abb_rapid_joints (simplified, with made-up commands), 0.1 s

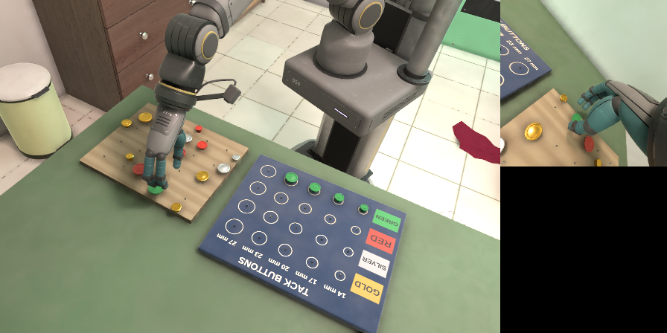R joints 14 48 34 63 -20 37 -8, 669 102 62, 3 2 -100, 92 38 3, 34, tips 13 16 105, 20 62 105, 5 62 106. Torso joints 450. Base. Camera 863 470 553, -48 -45 -75, -74 66 7
MoveAbsJ [13.8,48.3,34.3,62.9,-20.0,37.3,-8.2], v10, fine, tool0;
g_MoveTo 33.8;
Set_thumb [12.5,15.8,104.9];
Set_index [20.2,62.2,105.4];
Set_middle [5.0,62.2,105.6];
Set_torso [449.8];
Set_base [0.0,0.0,0.0];

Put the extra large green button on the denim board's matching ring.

MoveAbsJ [11.4,52.1,31.0,57.0,-21.3,37.6,-5.5], v300, fine, tool0;
g_MoveTo 34.1;
Set_thumb [12.4,15.8,104.9];
Set_index [20.2,62.3,105.4];
Set_middle [4.9,62.3,105.6];
Set_base [-0.2,0.1,0.0];
